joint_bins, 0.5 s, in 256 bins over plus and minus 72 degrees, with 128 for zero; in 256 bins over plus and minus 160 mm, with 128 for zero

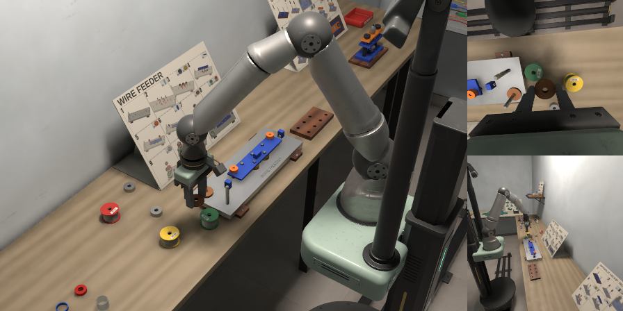R joints -28 25 8 115 -5 41 38, 415 259 111, 0 0 -100, -1 100 0, 42. Torso joints 501. Base. Camera -342 1155 1201, 45 -63 -63, -82 -58 0

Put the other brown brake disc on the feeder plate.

143 113 126 150 131 120 110 74 128 128 128 128
